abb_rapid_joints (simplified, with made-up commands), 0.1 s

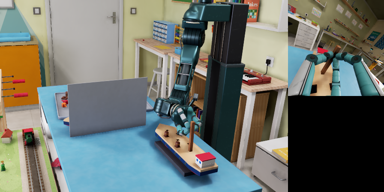R joints -54 26 83 84 -68 20, 302 596 146, 15 99 3, 99 -15 -1, 5, tips 0 -17 153, 7 4 149, -7 4 149. Torso joints 541. Base. Camera 690 1545 624, -21 -92 -34, -98 21 3
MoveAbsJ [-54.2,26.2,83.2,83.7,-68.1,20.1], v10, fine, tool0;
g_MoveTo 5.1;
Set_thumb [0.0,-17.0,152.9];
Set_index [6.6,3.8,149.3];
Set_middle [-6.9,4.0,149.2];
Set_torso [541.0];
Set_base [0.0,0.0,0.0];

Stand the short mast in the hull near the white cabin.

MoveAbsJ [-54.2,26.3,82.0,83.5,-68.2,20.0], v60, fine, tool0;
g_MoveTo 0.0;
Set_thumb [0.0,2.5,142.9];
Set_index [-6.3,-3.1,140.2];
Set_middle [4.9,-2.9,140.9];
